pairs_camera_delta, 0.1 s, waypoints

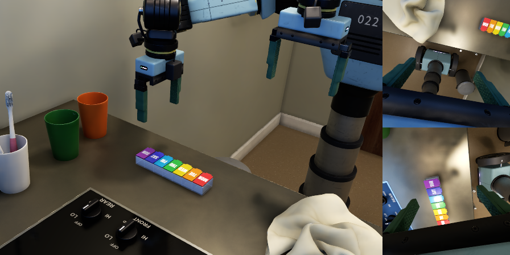R -72 -47 863, -7 88 48, 53 -37 76, 110. L 205 -89 717, -6 87 49, -83 -32 46, 110. Camera 1412, 6 -87 -49

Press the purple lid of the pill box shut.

done
